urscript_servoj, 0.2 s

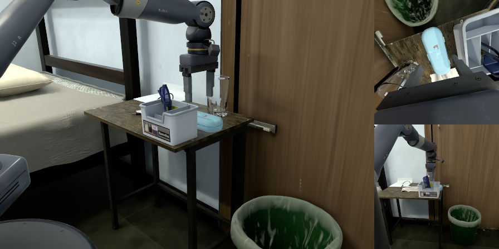R joints 59 56 44 0 80 76, 370 -526 613, 0 0 -100, -70 71 0, 76. Torso joints 141. Camera -577 -517 857, 94 3 -33, 2 -100 -2
servoj([1.0376, 0.9771, 0.7667, -0.0034, 1.4007, 1.3299])
rq_move(78)
set_torso([0.141])

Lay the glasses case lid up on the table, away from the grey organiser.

servoj([1.0377, 1.0122, 0.8048, -0.0035, 1.3278, 1.3239])
